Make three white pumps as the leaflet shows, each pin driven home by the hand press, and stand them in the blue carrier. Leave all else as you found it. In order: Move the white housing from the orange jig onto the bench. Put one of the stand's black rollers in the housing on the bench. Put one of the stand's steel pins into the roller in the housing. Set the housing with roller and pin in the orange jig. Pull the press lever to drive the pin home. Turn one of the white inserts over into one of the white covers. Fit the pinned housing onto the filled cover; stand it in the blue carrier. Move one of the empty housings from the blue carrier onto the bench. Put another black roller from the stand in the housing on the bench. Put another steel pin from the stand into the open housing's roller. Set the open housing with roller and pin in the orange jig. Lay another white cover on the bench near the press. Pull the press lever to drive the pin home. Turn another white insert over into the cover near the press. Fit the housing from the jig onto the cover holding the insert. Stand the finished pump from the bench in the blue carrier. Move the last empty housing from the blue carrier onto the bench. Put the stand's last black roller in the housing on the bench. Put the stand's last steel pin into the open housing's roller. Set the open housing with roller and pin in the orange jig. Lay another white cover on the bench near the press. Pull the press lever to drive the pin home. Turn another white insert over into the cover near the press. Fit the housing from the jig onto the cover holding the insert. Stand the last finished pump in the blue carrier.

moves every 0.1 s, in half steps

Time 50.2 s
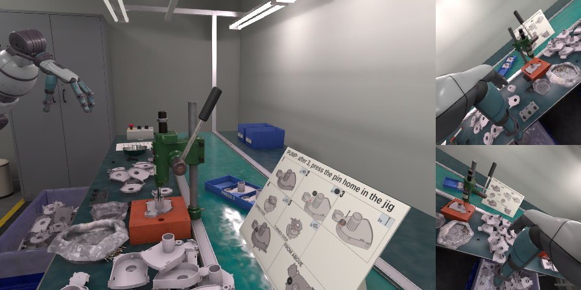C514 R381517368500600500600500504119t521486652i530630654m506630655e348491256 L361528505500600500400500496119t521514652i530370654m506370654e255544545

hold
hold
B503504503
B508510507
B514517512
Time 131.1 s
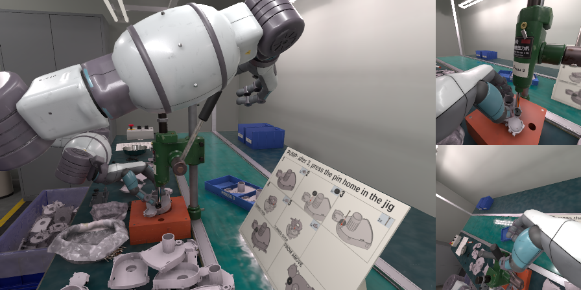C514 R504510430436542564577537553056t521520653i530596655m506596654e415518357 L446593462565576494461527412020t521465653i534425654m508424654e364567547

hold
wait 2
L501504501496500504500
L503508506490500507500
L507512510483500511500i499503499m500509495
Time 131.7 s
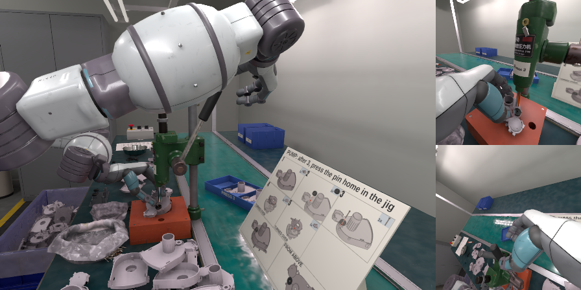C514 R504510429436542564577537553056t521520653i530596655m506596654e415518357 L447594462563577491460522411020t521465653i534425654m508424654e363568548

L507512513478500515500
L508508512481500515500
L505506509486500511500t500486496e490502512
L504504507488500508500t500487496m500509496
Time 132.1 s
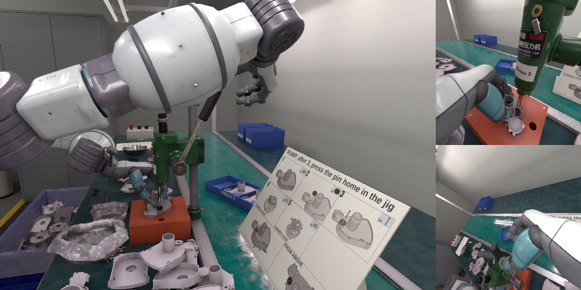C514 R504510430436542564577537553056t521520653i530596655m506596654e415518357 L448596464556581481459507409020t521465653i533425654m509424653e360571551

L503506509491500505500
L503508506493500504500t499487497
L501510504496500504500
L501508501t499486496
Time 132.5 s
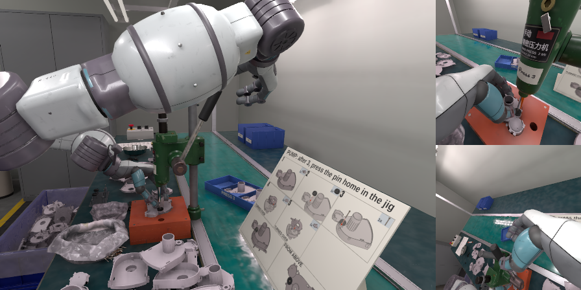C514 R504510430436542564577537553056t521520653i530596655m506596654e415518357 L448598465553582478459502409020t521466653i533425654m509424653e358572552

hold
Lt499483496i499504499m499510496
Lt499481495i499505498m499511495
Lt499484496i499504499m499510496
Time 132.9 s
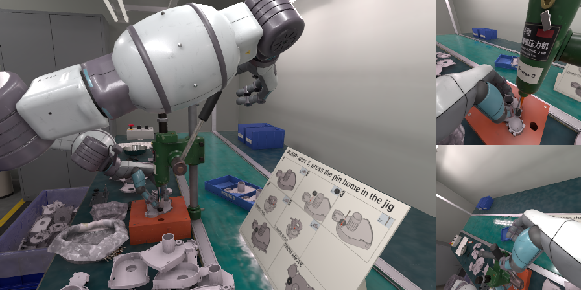C514 R504510429436542564577537553056t521520653i530596655m506596654e415518357 L448598465553582478459502409020t521465653i533425653m509424653e358572552

Lt499481494i499505498m499511495
Lt499480494i499506498m499512495
Lt499479494i499507498m499513495
hold
Lt500489497i500504499m500507497
L499500501t500499500i500499500m500500499
L499498501t500501500m500499500
L497498503i500499500m500499500
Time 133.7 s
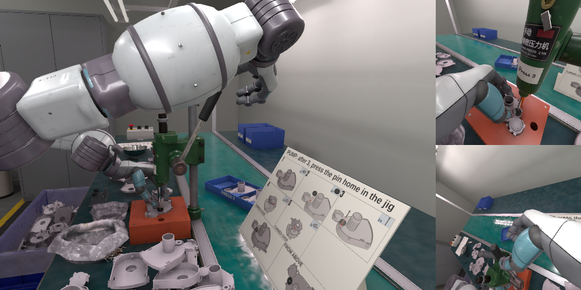C514 R504510430436542564577537553056t521520653i530596655m506596654e415518357 L448598465553582478459502409023t522467653i533424654m509423653e358572552

L497496503i500499500m500499500
Lt500500499i500499500m500498500
L499496501t500504500i500494500m500495500
L499496501t500509500i500487500m500489501
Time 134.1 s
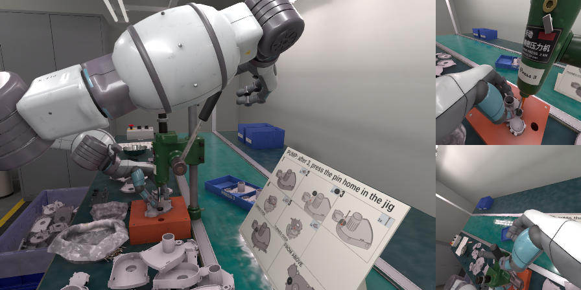C514 R504510430436542564577537553056t521520653i530596655m506596654e415518357 L447597465553582478459502409025t521468653i533423654m509422653e358572552

L490482504t500511501i500485501m500487501
L474462511t500511501i500487501m500487501e494480514
L462444527501502504500t500510500i500489500m500488500e483466532
L459442550507508510500t500510500i500489500m500488500e472456549
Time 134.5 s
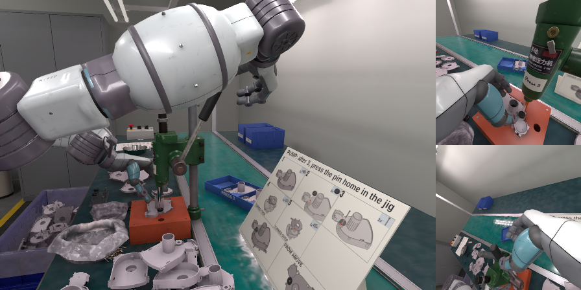C514 R504510429436542564577537553056t521520653i530596655m506596654e415518357 L443591467553582478459502409057t521482653i533404655m509404655e357569555

L467458575511514517500t500509500i500491500m500491500e456454561
L479480597515518525500t500505500e443454570
L490498609517522530500t500501500e436454569
L494508613519522532500m500499500e436458563
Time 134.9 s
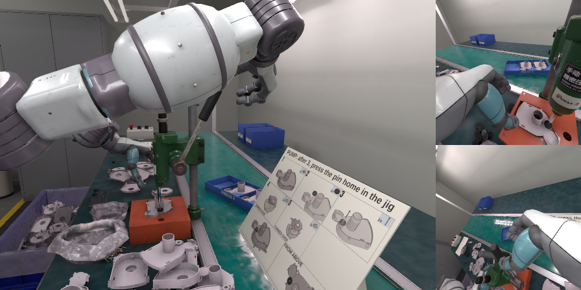C514 R504510430436542564577537553056t521520653i530596655m506596654e415518357 L438586482540589480450503414074t521490653i533395655m509395655e346560569

R500500500 L497512613520524530500e437462556
L497518613520524530500e442468549
L497524613519522529500e444476542
L495534612520522528500e448482535
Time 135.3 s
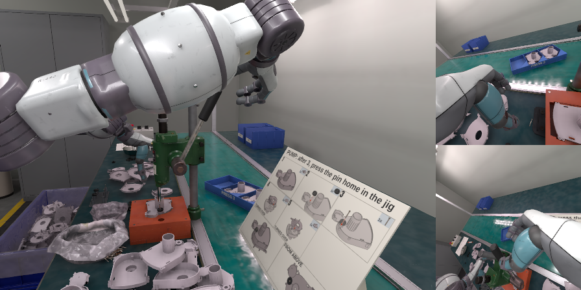C514 R504510430436542564577537552056t521520653i530596655m506596654e415518357 L436590508515598490434502425074t521489653i533395655m509395655e334553579

L494542599519520523500e455486528
L493548578515516519500
L494540549510510513500
L498522521
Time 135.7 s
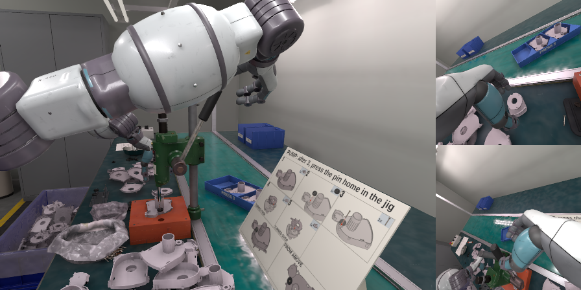C514 R504510430436542564577537553056t521520653i530596655m506596654e415518357 L434598524501600499426500433074t521489653i533395655m509395655e327552583

hold
hold
hold
hold
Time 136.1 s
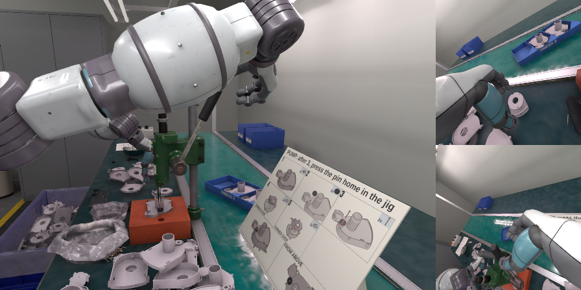C514 R504510430436542564577537553056t521520653i530596655m506596654e415518357 L434599525500600500425500434074t521489653i533395655m509395655e327552583

Lt500503500i499496500m500506498
Lt500510501i495488501m498523488
Lt500518500i492482500m498545464
Lt500520498i492482498m500541448
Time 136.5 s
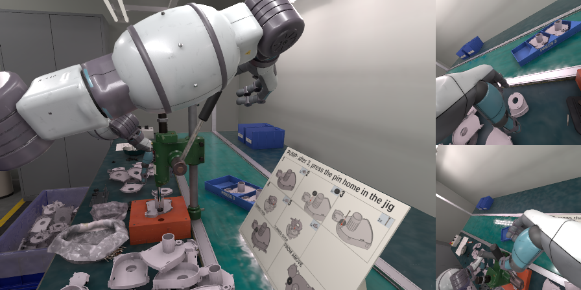C514 R504510430436542564577537553056t521520653i530596655m506596654e415518357 L434599525500600500425500433078t521504654i527378655m507434628e327552583

Li493489497m501522456
Lm501503480
Lm501500492
hold
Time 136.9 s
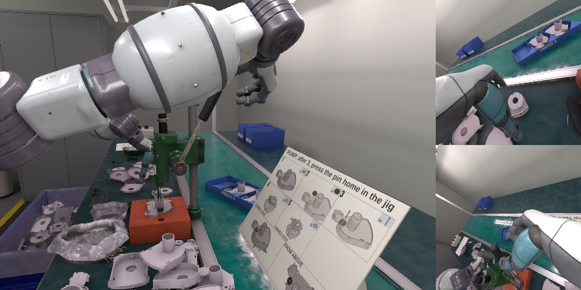C514 R504510430436542564577537553056t521520653i530596655m506596654e415518357 L434599525500600500425500433084t521513652i522373654m509445594e327552583

hold
Lm500501499
hold
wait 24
R483510516
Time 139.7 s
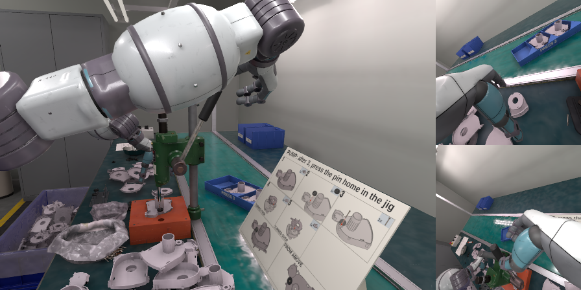C514 R504510430436542564577537552056t521520653i530596655m506596654e415518357 L434599525500600500425500433083t521513652i522373654m509446593e327552583

R464520531
R455528537
R459524536503500500500e492540450
R462522536e493530460
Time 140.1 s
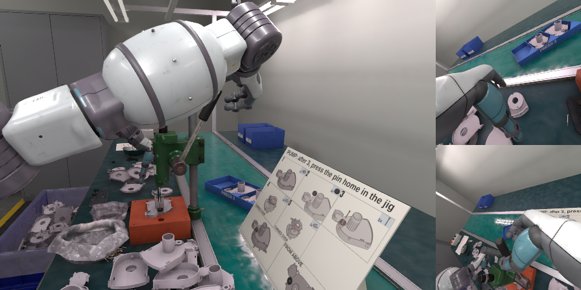C514 R496515437436542564577536553056t521520653i530596655m506596654e414527347 L434599525500600500425500434083t521513652i522373654m509446593e327552583

R465520533
R478514521
hold
R500500500
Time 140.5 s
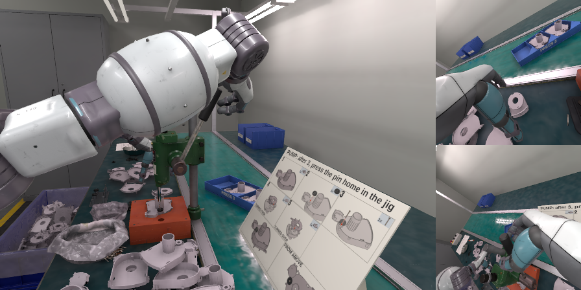C514 R492517441436542564577536553056t521520653i530596655m506596654e413530343 L434599525500600500425500433083t521513652i522373654m509446593e327552583

hold
hold
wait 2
Rt500502500i500498500m500499500 Lt501494502i500502501
Rt500505500i500495500m500495500 Lt501490501i500506501
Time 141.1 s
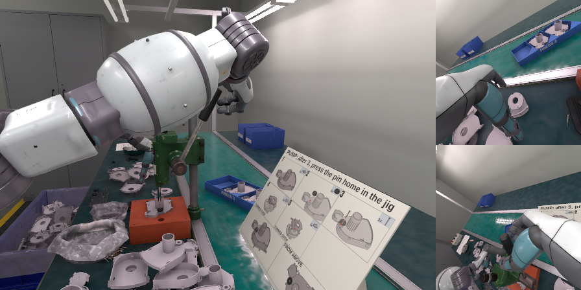C514 R492517441436542564577536553054t522521653i530595655m506595654e413530343 L434599525500600500425500433079t521510653i522375654m509446593e327552583

Rt500508500i500492500m500492500 Lt500488501i500509501
Rt500510500i500490500m500490500 Lt500489500i500509500
Rt500510500i500489500m500490500 Lt500490500i500509500
Rt500510500i500489500m500490500 Lt500490500i500509500
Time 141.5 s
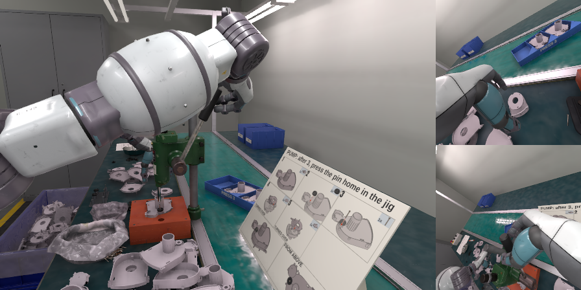C514 R492517441436542564577536553033t522531653i530584655m506585654e413530343 L434599525500600500425500433060t522497654i522386655m509446593e327552583

Rt500508500i500495500m500496500 Lt500491499i500510499
Rt500503500i500501500m500501500 Lt500490493i500510493
Rt500499500i500499499m500499500 Lt501490486i501510487
Rt500506498i500492498m500496499 Lt502491484i502509484
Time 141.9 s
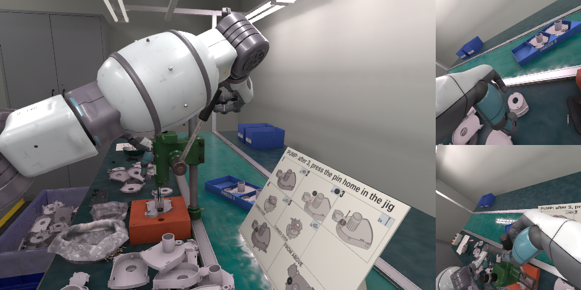C514 R492517441436542564577536553025t522537653i530582655m506582655e413530343 L434599525500600500425500433038t522482646i522402647m509446593e327552583

Rt501515495i500485496m500493498 Li501503492
Rt502521493i500482495m500491497 Lt501496493i501502496
Rt502519494 Li501502496
Ri499484495 Li501502497
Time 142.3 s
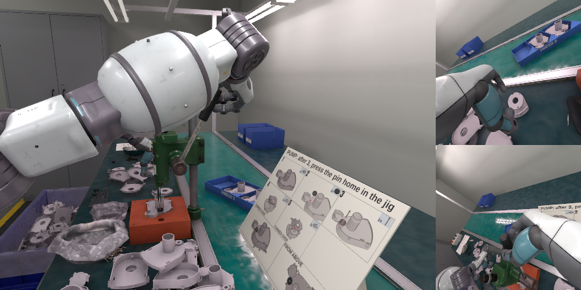C514 R492517441436542564577536553019t522540652i530579655m506579654e413530343 L434599525500600500425500433028t524476634i524408636m509446593e327552583

R496496496500500497500 Lt501500499
R479488492503500489500 Lt500501500
R458478487505500479500
R435472481507500469500
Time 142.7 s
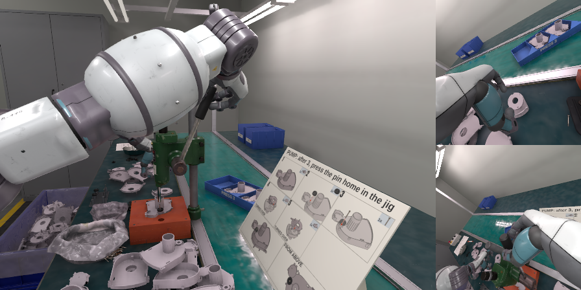C514 R488515440440547565580528553019t522540652i530579655m506580654e412532338 L434600525500600500425499434029t524476633i525408635m509446593e327552583

R421472478510500464500
R416478478511500462500e456526401
R417484476510500464500e453524407
R424492478510498466500e454520417
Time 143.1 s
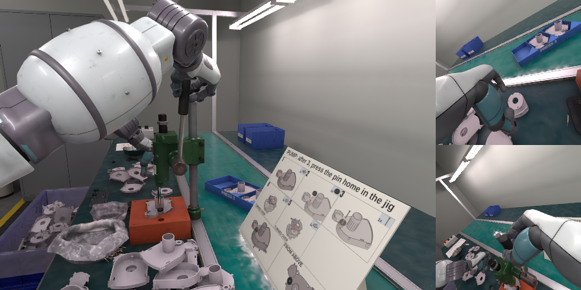C514 R474512437452556568584506554019t521540652i530579654m506580654e404536319 L434599525500600500425500434029t524476633i525408635m509446593e327552583

R431498479509498469500
R435502481508498471500
R435506481507500472500
R434510482508500473500
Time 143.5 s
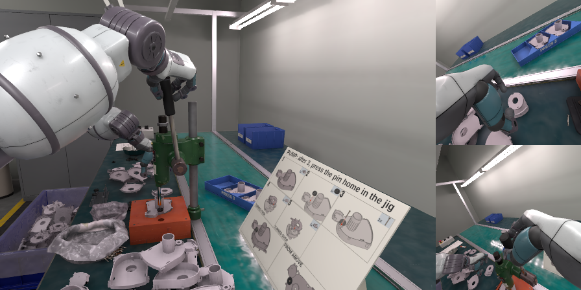C514 R462512434468562572583482553019t521544651i530583655m505584655e395541306 L434600525500600500425499433029t524476633i525408635m509446593e327552583

R431514482508498473500
R423520482507496472500e445518436
R417522479505496473500
R409528479505496473500t500503499i500471493
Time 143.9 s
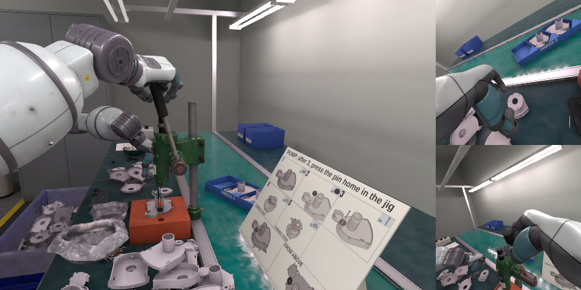C514 R451516432479564574577464552017t523551649i530586656m505591657e387544295 L435600526499600499425499433029t524476633i525408635m509446593e327552583

R416532478507498472500
R440530480506498475500i499479494
R454526483506498480500
R459524483505498485500
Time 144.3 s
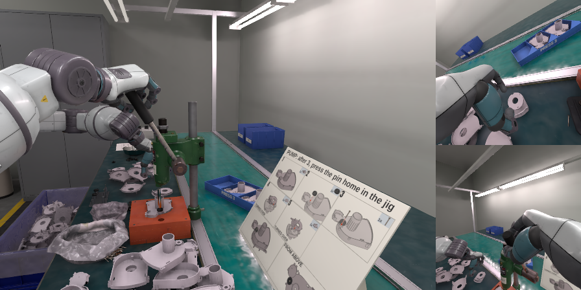C514 R442521430490563577570449551016t522550650i531583655m505590657e376547286 L434600525499600499425499434029t524476633i525408635m509446593e327552583

R462524483503498486500
R467524485503498489500
R468524486503498489500
R468526486503498489500
